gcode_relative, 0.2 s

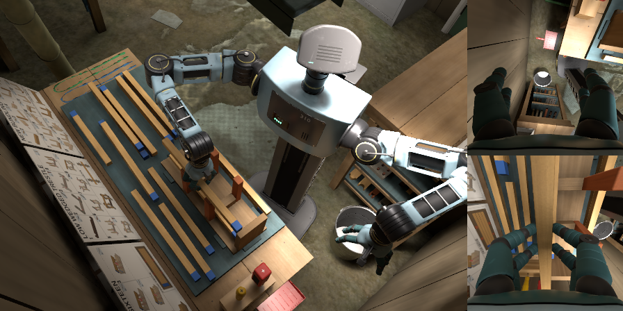R 409 -147 248, 2 0 -100, -97 24 -2, 19, tips 19 -18 130, 19 17 131, -19 17 131, -19 -18 131. L 331 381 372, 0 0 -100, -5 -100 0, 112, tips 19 66 131, 19 -66 131, -19 -66 131, -19 66 131. Base. Camera 821 243 1414, -42 -27 -87, -61 79 5

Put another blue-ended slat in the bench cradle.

T1 G91 G1 X-40.3 Y2.2 Z-0.1 A0.0 B0.0 C0.0 S3.7
